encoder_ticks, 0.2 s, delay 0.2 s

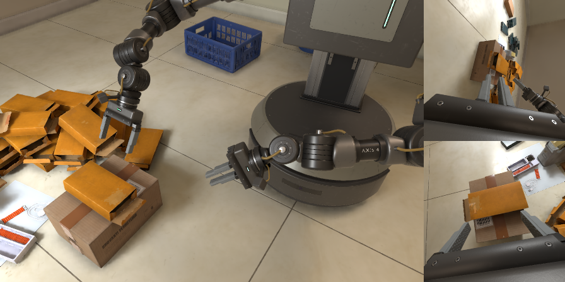R joints 9 66 -20 95 -43 -30 -91, 517 -563 306, 57 -9 -82, -15 -99 0, 110. L joints 45 0 -74 76 -18 -26 -61, 536 -217 330, 39 -78 -50, -8 -57 82, 16. Torso joints 245. Camera 1032 26 968, -66 -33 -67, -44 90 0
2152,2798,1820,3129,1562,1705,1016,110,2556,2047,1205,2913,1843,1755,1353,16,245

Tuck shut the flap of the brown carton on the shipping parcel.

2175,2836,1844,3179,1483,1706,1090,110,2556,2049,1206,2917,1841,1752,1354,16,203
